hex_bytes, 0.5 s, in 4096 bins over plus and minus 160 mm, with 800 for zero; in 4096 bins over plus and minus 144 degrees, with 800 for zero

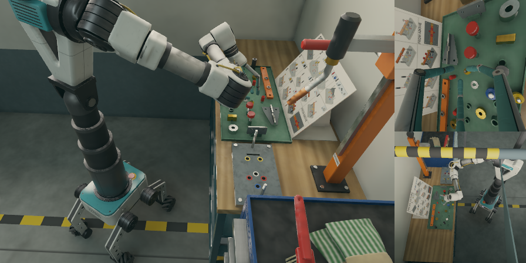R 261 724 928, 51 82 -25, -69 57 45, 36, tips 0 -24 200, 21 12 199, -21 12 199. Base. Camera 1583, 1 72 69, 100 -2 0

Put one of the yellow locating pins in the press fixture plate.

7FE7EA81771685589DCB3800800800800800800800800800800800800
